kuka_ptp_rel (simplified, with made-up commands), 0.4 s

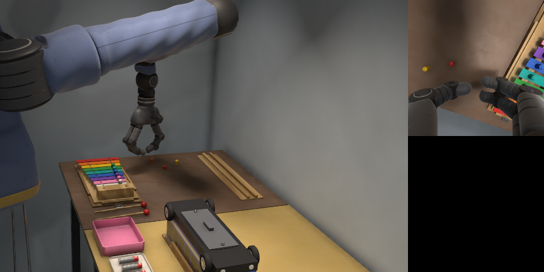R joints 104 12 -115 98 -66 11 4, 733 59 67, -2 0 -100, -99 15 2, 15, tips 0 -20 159, 15 18 160, -15 17 160. Torso joints 651. Base. Camera -525 -1239 719, 74 60 -31, 65 -76 6

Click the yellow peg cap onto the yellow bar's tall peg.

PTP_REL {A1 -1.24, A2 -2.13, A3 -3.05, A4 -14.57, A5 0.77, A6 4.92, A7 -11.35}
GRIP(14.8)
